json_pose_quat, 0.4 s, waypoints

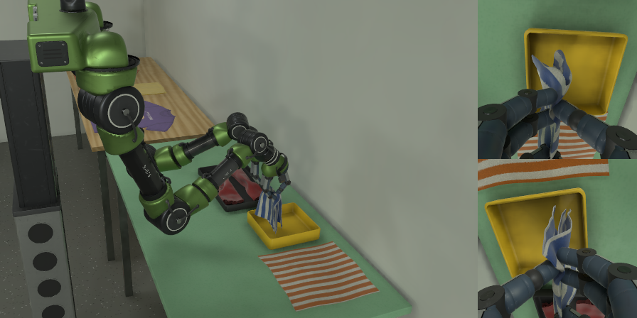R 616 -29 185, 14 12 -98, -99 2 -14, 0, tips 0 -7 142, 12 8 145, -12 8 145. L 618 53 187, 14 -12 -98, 99 0 14, 0, tips 0 4 143, 12 -9 145, -12 -7 146. Base. Camera -41 -1378 1014, 33 84 -43, 94 -35 3
{"right": {"position": [0.616, -0.029, 0.185], "rotation": [0.091, -0.700, 0.708, -0.006], "gripper": 0.000, "thumb": [0.000, -0.007, 0.142], "index": [0.012, 0.008, 0.145], "middle": [-0.012, 0.008, 0.145]}, "left": {"position": [0.618, 0.053, 0.187], "rotation": [0.092, 0.706, 0.702, 0.007], "gripper": 0.000, "thumb": [0.000, 0.004, 0.143], "index": [0.012, -0.009, 0.145], "middle": [-0.012, -0.007, 0.146]}, "base": [0.000, 0.000, 0.000]}

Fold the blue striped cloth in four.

{"right": {"position": [0.618, -0.027, 0.192], "rotation": [0.135, -0.701, 0.699, 0.034], "thumb": [0.000, 0.001, 0.139], "index": [0.012, 0.000, 0.141], "middle": [-0.012, 0.001, 0.142]}, "left": {"position": [0.618, 0.053, 0.205], "thumb": [0.000, -0.005, 0.138], "index": [0.012, -0.001, 0.142], "middle": [-0.012, 0.002, 0.141]}}
